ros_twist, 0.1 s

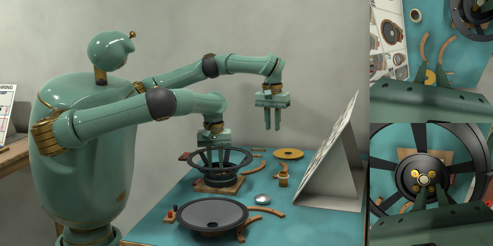R 459 134 65, 0 0 -100, -96 -29 0, 23. L 622 284 165, 0 0 -100, -98 18 0, 22. Base. Camera 939 -1210 616, -38 88 -27, 92 38 -7

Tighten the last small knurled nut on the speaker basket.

right_twist: {linear: {x: 0.002, y: 0.000, z: -0.022}, angular: {x: 0.00, y: 0.00, z: 0.08}}
right_gripper: {position: 0.023}
left_twist: {linear: {x: 0.000, y: 0.000, z: 0.000}, angular: {x: 0.00, y: 0.00, z: 0.00}}
left_gripper: {position: 0.022}
cmd_vel: {linear: {x: 0.000, y: 0.000}, angular: {z: 0.00}}
